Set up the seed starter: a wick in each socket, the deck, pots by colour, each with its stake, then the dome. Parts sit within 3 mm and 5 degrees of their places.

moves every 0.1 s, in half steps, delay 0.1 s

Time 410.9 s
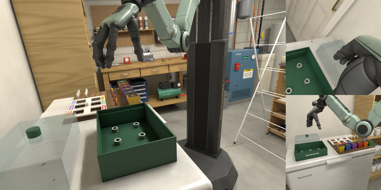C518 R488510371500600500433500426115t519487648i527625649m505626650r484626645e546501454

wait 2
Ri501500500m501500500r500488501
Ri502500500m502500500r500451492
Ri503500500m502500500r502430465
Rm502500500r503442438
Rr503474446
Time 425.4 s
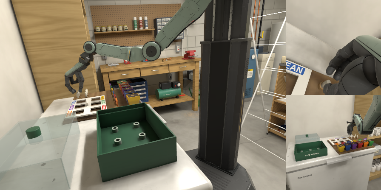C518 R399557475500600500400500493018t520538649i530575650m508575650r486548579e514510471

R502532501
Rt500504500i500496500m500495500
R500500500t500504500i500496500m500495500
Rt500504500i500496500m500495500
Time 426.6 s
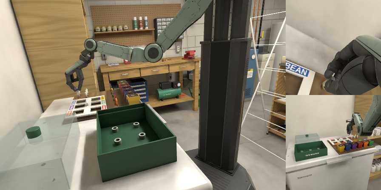C518 R403552470499600500400499493002t520545648i531565650m508566650r486549577e517513469

R565482415500502500500r500501497
R567488414t500504499m500497499
R567492414499502497500r500501498
R565492413r500501498
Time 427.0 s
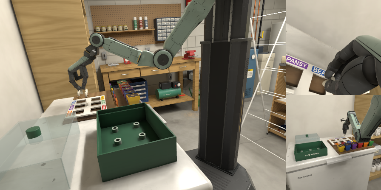C518 R417548453499600500400499495002t520544648i531565649m508566650r486549573e527522461

R565494413499502497500
R567496414501502498500
R567496414501502498500
R565494413
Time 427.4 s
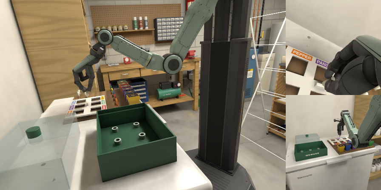C518 R431546434499600500400499496002t520544648i531565649m508566650r486550571e537528453

R565494413499502497500
R565494413
R567496414
R567494414500502500500
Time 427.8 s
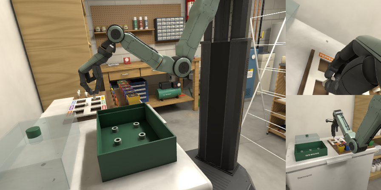C518 R446545415500600500400500498002t520544648i531565649m508566650r486550571e545531446

R565494413
R565494415499502497500
R565494415
R565494415
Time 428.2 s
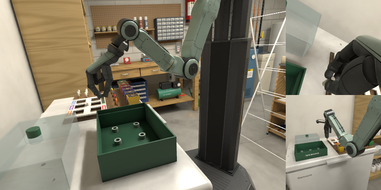C518 R460543396500600500400500500002t520544648i531565649m508566650r486550571e552532440

R565494415500502500500
R566494416
R567496414
R565498413499502497500
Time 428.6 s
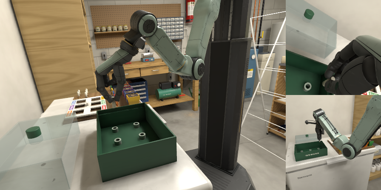C518 R475542377499600500400499501002t520544648i531565649m508566650r486550571e557532432

R565502415t499504499i500499500m500497498
R565506415
R564514417500502500500
R562526420
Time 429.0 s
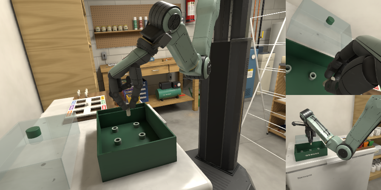C518 R489542358500600500400500502002t520544648i531565650m508566649r486550571e561530423

R553540432
R541552448
R525552469498500499500
R509544489
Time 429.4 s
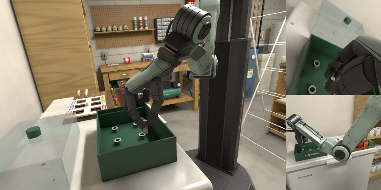C518 R501551343500600501400500503002t519544648i531565650m509566649r486550571e566528417

R503526499
Rt499503499
R500500500r500500501
hold
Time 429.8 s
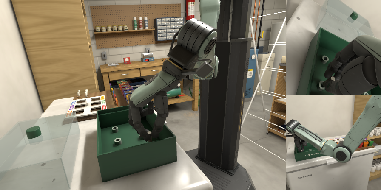C518 R503557342500600500400500503002t519544648i531565650m509566649r486550571e567529418

R497500501r500499501
R497502503496500498500
R496504505494500499500
R498510505496500500500
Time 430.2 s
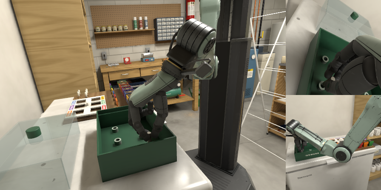C518 R502557342500600499400500503002t519544648i531565650m508566649r486550572e567529419

R499514502
R500516500
R500516500
R500518500
